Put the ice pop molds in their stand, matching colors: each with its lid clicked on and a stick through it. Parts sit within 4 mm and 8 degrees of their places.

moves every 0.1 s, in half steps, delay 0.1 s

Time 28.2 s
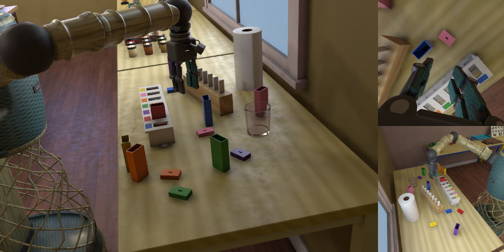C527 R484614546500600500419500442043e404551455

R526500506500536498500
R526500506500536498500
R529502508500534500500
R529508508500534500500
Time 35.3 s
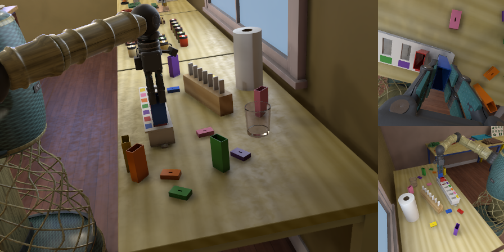C527 R461614527501600501515500401024e385560434

R499542502
R500548502e506522499
R500548500e503526495
R500536500
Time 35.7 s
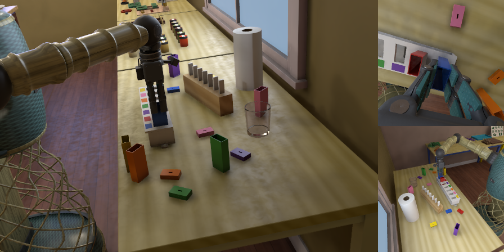C527 R461623527501600501515500401024e386563434

R498520500
R499508502
hold
hold
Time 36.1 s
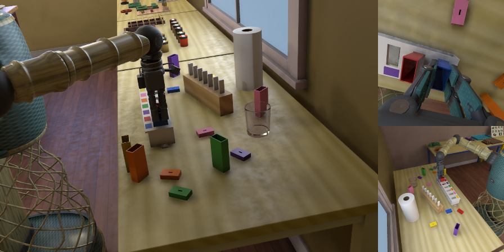C527 R461628527501600501515501401024e386566433

hold
R500502500500500500519
hold
hold
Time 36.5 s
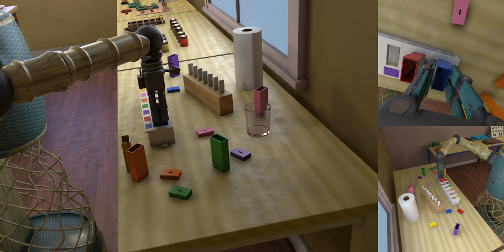C527 R461628527500600501515501401044e386566433

hold
R499498502
hold
hold
hold
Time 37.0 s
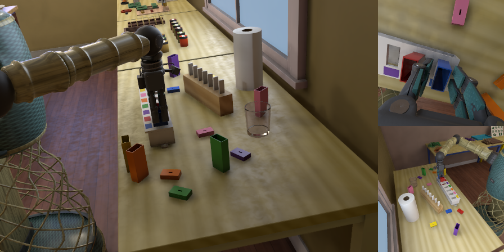C527 R461628527500600501515501401043e386566433

R500484500
R500468500
R495454495500508500500
R489450486500518500500
